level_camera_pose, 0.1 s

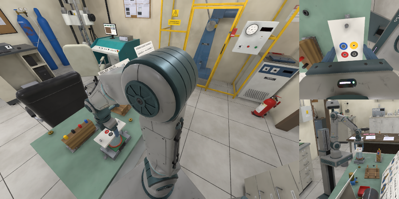R -220 511 306, 1 100 1, 87 0 -49, 84. Base. Camera 1528, 0 66 75, 100 0 0
R445628327501600501587500451084 B500500500

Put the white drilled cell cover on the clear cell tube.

R445628326501600501587500451074
